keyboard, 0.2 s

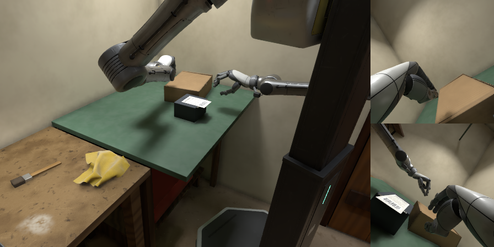R 172 434 1086, -63 69 35, -61 -72 32, 32, tips 15 27 134, 25 75 135, 7 75 135, -11 76 131. L -47 393 1176, 24 71 66, -24 70 -67, 0, tips 18 -45 135, 18 -55 136, 7 -48 71, -11 -45 63. Base. Camera 1350, 1 50 87, 100 -3 0

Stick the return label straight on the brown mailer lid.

R> a1 f5 s25 i2 e1 j3 L> a3 r4 w6 k1 j1
